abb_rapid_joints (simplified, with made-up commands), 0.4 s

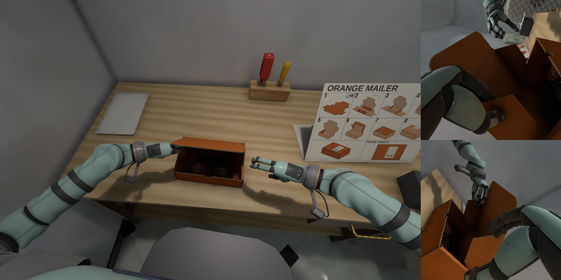R joints 14 57 -37 124 100 -27 -54, 363 -103 149, 34 49 -81, 13 82 55, 62, tips 13 2 105, 18 76 105, 3 76 105. L joints 2 48 -19 116 113 -36 -84, 408 165 139, 59 -41 -69, -4 85 -53, 0, tips 12 -29 103, 18 -39 104, 3 -42 103. Torso joints 273. Base. Head 9 50. Camera 115 11 639, 56 10 -82, 15 -99 -1
T_ROB_R: MoveAbsJ [14.1,57.5,-36.7,123.7,100.2,-27.4,-53.6], v10, fine, tool0;
T_ROB_R: g_MoveTo 61.8;
T_ROB_R: Set_thumb [12.5,1.9,104.7];
T_ROB_R: Set_index [17.8,76.3,105.4];
T_ROB_R: Set_middle [3.5,76.4,105.3];
T_ROB_L: MoveAbsJ [2.0,48.0,-18.5,116.1,112.6,-36.3,-83.9], v10, fine, tool0;
T_ROB_L: g_MoveTo 0.0;
T_ROB_L: Set_thumb [11.5,-28.6,103.0];
T_ROB_L: Set_index [17.5,-38.9,103.6];
T_ROB_L: Set_middle [3.4,-41.7,102.9];
Set_torso [272.6];
Set_base [0.0,0.0,0.0];
Set_head [8.7,49.7];

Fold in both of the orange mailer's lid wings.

T_ROB_R: MoveAbsJ [25.2,60.2,-31.8,131.6,74.1,-39.2,0.9], v300, fine, tool0;
T_ROB_R: g_MoveTo 62.3;
T_ROB_R: Set_thumb [12.7,1.4,104.5];
T_ROB_R: Set_index [17.2,76.8,105.4];
T_ROB_R: Set_middle [3.5,76.5,105.1];
T_ROB_L: MoveAbsJ [2.2,47.8,-18.7,115.6,112.9,-36.5,-83.8], v10, fine, tool0;
T_ROB_L: Set_thumb [20.0,-41.6,98.7];
T_ROB_L: Set_index [16.3,-29.7,98.7];
T_ROB_L: Set_middle [4.0,-36.5,100.0];
Set_base [0.1,0.1,0.0];
Set_head [8.9,49.6];
